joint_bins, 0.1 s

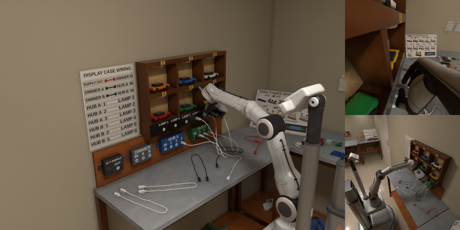R joints 7 18 66 -62 80 83, 754 -210 229, 55 -4 -83, -8 -100 -1, 6, tips 24 47 154, 25 87 157, 9 61 105, -14 57 94, -30 56 85. Torso joints 290. Base. Camera -475 1135 835, 72 -62 -31, -66 -75 -4

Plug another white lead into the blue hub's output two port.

125 119 136 127 129 125 10 128 128 128 128 128 128 128 128 128 128 128 128 128 128 128 128 128 128 128
